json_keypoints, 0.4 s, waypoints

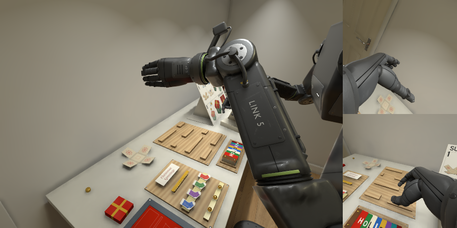R 383 -123 986, 4 57 -82, 100 -5 1, 19, tips 13 17 104, 13 60 105, 5 36 62, -9 34 55, -18 33 50. L 492 260 1223, 74 -61 -27, -64 -77 -1, 81, tips 13 10 103, 18 -89 104, 3 -89 105, -11 -90 102, -24 -88 86. Base. Camera 233 619 1296, 49 -76 -42, -84 -55 2
{"right": {"points": [378.4, -191.4, 1085.1, 363.6, -122.2, 986.3, 402.2, -124.1, 986.7], "thumb": [12.5, 16.8, 104.3], "index": [12.5, 59.6, 105.1], "middle": [5.3, 36.4, 62.1], "ring": [-8.6, 33.7, 55.0], "little": [-17.7, 32.9, 49.8]}, "left": {"points": [402.3, 333.5, 1255.3, 459.5, 221.3, 1222.4, 523.7, 298.8, 1223.9], "thumb": [12.6, 10.3, 103.3], "index": [17.7, -89.0, 104.3], "middle": [3.3, -89.5, 105.3], "ring": [-10.6, -90.1, 102.1], "little": [-23.7, -87.9, 85.8]}, "base": [0.0, 0.0, 0.000]}

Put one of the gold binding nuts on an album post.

{"right": {"points": [408.7, -277.0, 1146.5, 402.0, -207.3, 1047.6, 436.2, -211.2, 1048.5], "thumb": [12.5, 19.4, 104.3], "index": [12.6, 58.8, 105.1], "middle": [5.3, 36.4, 61.7], "ring": [-8.3, 34.6, 55.5], "little": [-17.8, 32.9, 49.8]}, "left": {"points": [402.4, 333.0, 1255.4, 459.7, 221.0, 1222.4, 523.8, 298.5, 1224.0]}, "base": [-0.2, 0.0, 0.000]}
